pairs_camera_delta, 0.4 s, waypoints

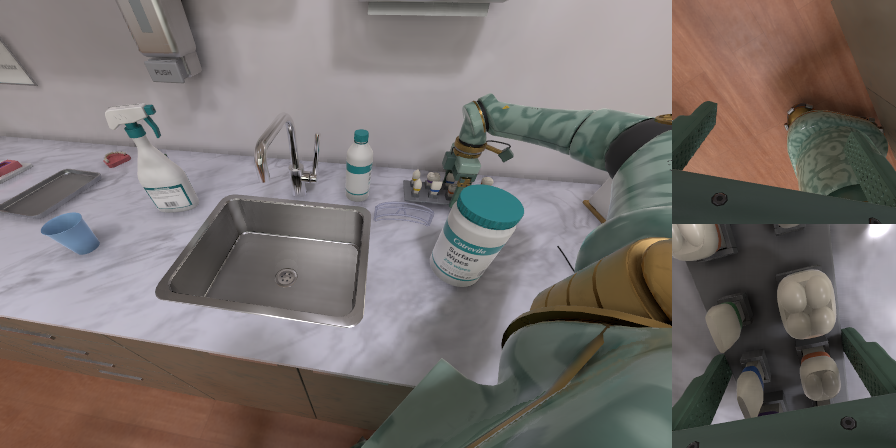R 323 -92 695, 0 70 71, -14 70 -70, 95. L -442 360 275, 0 71 71, 79 -44 43, 110. Base. Head -38 45. Camera 456, 0 -71 -71

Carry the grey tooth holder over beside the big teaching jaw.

R: position x=+0 y=-14 z=-16 grip=-6 | L: position x=+0 y=+0 z=+0 | base forward=+0 left=+0 turn_left=+0.0 | head pan=+0.1 tilt=+0.0
